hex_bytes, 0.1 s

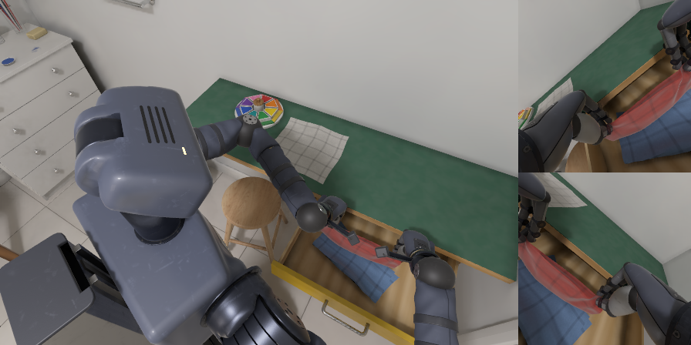R 358 800 306, -2 99 10, 39 -9 92, 0, tips 16 36 125, 21 50 125, 4 50 126, -13 47 122, -27 49 109. L 194 800 403, 10 99 3, -62 9 -78, 0, tips 15 -38 124, 21 -51 126, 4 -50 125, -13 -47 122, -28 -49 109. Base. Camera 1643, -4 80 60, 100 5 0

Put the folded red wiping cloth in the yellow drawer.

8027B98347EB817803FFF8008008008008008008008008008008008008008008007FF83782E81C80A802FFF800800800800800800800800800800800800800800800800800800
